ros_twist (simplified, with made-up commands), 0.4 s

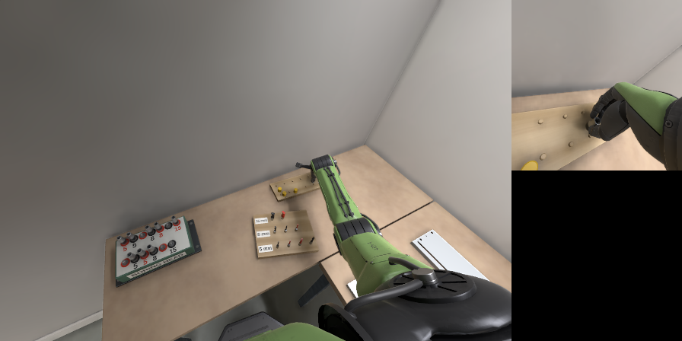R 599 -449 49, 2 -2 -100, 74 -67 3, 13, tips 15 33 125, 24 61 126, 6 61 125, -10 40 66. Base. Head -17 49. Camera 125 -23 755, 63 -20 -75, -30 -96 0

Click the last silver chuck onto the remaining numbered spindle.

twist: {linear: {x: 0.000, y: 0.000, z: 0.000}, angular: {x: 0.00, y: 0.00, z: 0.00}}
gripper: {position: 0.000}
thumb: {thumb_x: 0.000, thumb_y: 0.004, thumb_z: -0.002}
index: {index_x: 0.001, index_y: -0.003, index_z: -0.002}
middle: {middle_x: 0.000, middle_y: -0.002, middle_z: -0.002}
ring: {ring_x: 0.000, ring_y: 0.000, ring_z: 0.000}
cmd_vel: {linear: {x: 0.000, y: 0.000}, angular: {z: 0.000}}
head: {pan: 0.00, tilt: 0.00}
